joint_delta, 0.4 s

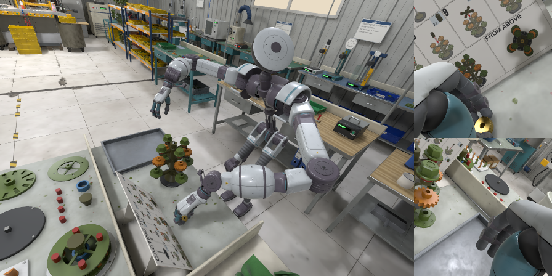R joints 123 73 -91 121 74 -59 32, 675 -300 1031, 0 0 -100, 94 34 0, 50, tips 21 23 153, 34 93 154, 9 93 154. L joints 100 53 -91 95 46 -52 58, 822 278 785, 0 -1 -100, -100 1 0, 18, tips 21 -40 152, 34 -79 154, 9 -78 154. Torso joints 423. Base. Camera 1133 719 1643, -53 -63 -57, -81 57 12

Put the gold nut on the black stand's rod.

R499499500499500501499501t500500500i500500500m500500500 L546479522524504370596485t503474490i498516495m499514495 B500500500
